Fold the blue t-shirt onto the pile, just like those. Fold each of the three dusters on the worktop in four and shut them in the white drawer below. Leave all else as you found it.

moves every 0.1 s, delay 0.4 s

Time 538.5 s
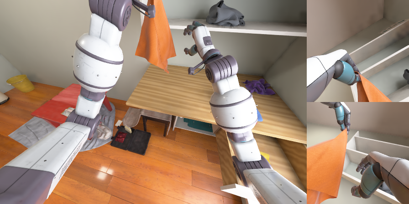C546 R545540398480535592492406534055t522520653i530596654m506596654e605628273 L501492397535526590491597476000t523450654i525432655m506444652e423600314 E500546

hold
hold
hold
hold
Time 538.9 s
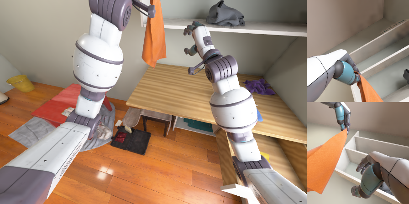C546 R545540398480535592492406534055t522520653i530596654m506596654e604628273 L501492397535526590491597476000t523450654i525432656m506444652e423600314 E500546

hold
hold
hold
hold
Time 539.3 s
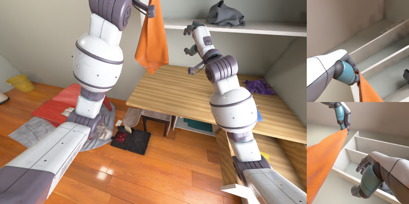C546 R545540398480535592492406534055t522520653i530596654m506596654e604628273 L501492397535526590491597476000t523450654i525432655m506444652e423600314 E500546

hold
hold
hold
hold
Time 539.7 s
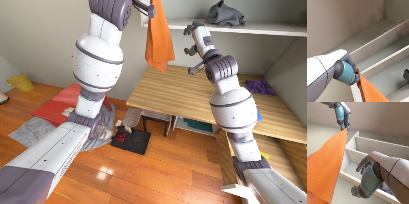C546 R545540398480535592492406534055t522520653i530596654m506596654e604628273 L501492397535526590491597476000t523450654i525432655m506444652e423600314 E500546

hold
hold
hold
hold
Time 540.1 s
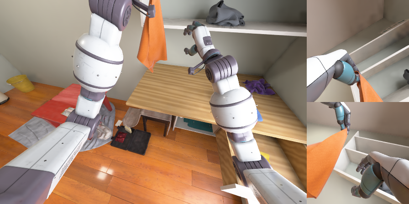C546 R545540398480535592492406534055t522520653i530596654m506596654e604628273 L501492397535526590491597476000t523450654i525432655m506444652e423600314 E500546

hold
hold
hold
hold
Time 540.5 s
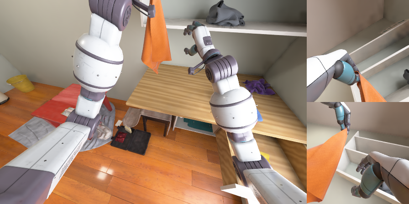C546 R545540398480535592492406534055t522520653i530596654m506596654e604628273 L501492397535526590491597476000t523450654i525432655m506444652e423600314 E500546

hold
Re512493500
Re524485500
R501499500e529480500
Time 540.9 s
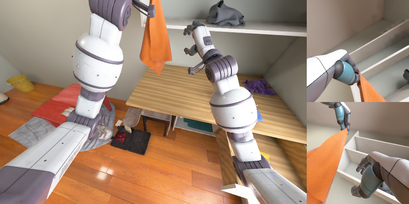C546 R545540398480535592492406534055t522520653i530596654m506596654e604628273 L501492397535526590491597476000t523450654i525432655m506444652e423600314 E500546

Re529479500
Re528478500
R499501500e526479500
Re517485500
